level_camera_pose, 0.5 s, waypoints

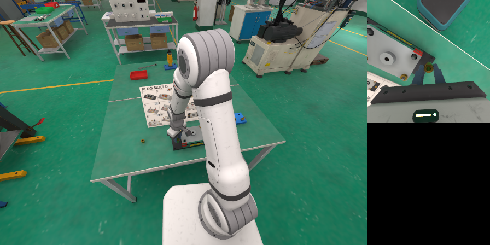R -37 674 442, -1 100 0, -66 -1 -76, 24. Base. Camera 1601, 0 76 65, 100 0 0
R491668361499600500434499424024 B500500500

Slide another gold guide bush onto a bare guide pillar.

R502667366499600500433500425000
